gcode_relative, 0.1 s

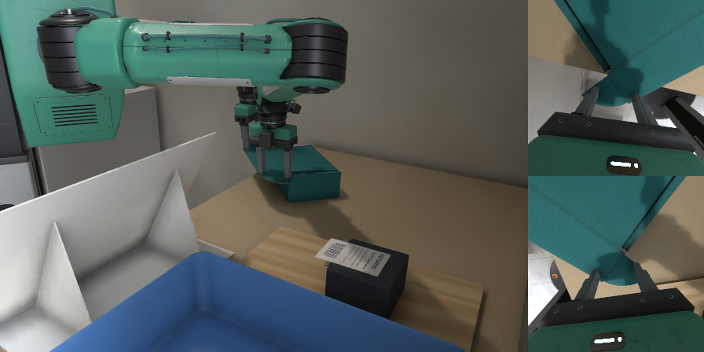R 496 -112 100, 5 0 -100, 64 -77 3, 64. L 522 130 104, 6 0 -100, -77 -64 -5, 64. Base. Camera 105 -1077 511, 32 87 -38, 94 -35 0

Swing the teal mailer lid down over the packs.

T1 G91 G1 X-1.6 Y-0.2 Z-1.8 A0.2 B1.9 C-0.3 S64.1
T2 G91 G1 X0.3 Y-0.3 Z-3.0 A0.2 B2.1 C-0.2 S64.0
